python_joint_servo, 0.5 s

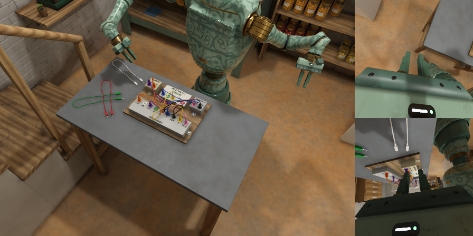R joints 67 73 -78 93 -78 84 -117, 411 -321 141, -10 68 -72, -99 -16 -1, 24. L joints -46 9 103 138 131 -126 26, 59 533 240, 48 18 -86, 34 -94 0, 20. Torso joints 364. Base. Camera 1137 643 1195, -44 -38 -81, -65 76 0
right.servo_j([1.163, 1.274, -1.358, 1.620, -1.359, 1.473, -2.050])
right.gripper.move(0.024)
left.servo_j([-0.794, 0.161, 1.804, 2.400, 2.282, -2.202, 0.459])
left.gripper.move(0.020)
torso.move(0.364)
base.move(0.000, 0.000, 0.000)

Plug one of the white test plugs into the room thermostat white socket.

right.servo_j([0.835, 1.222, -1.315, 1.485, -0.930, 1.092, -2.162])
left.servo_j([-0.794, 0.161, 1.804, 2.399, 2.281, -2.202, 0.458])
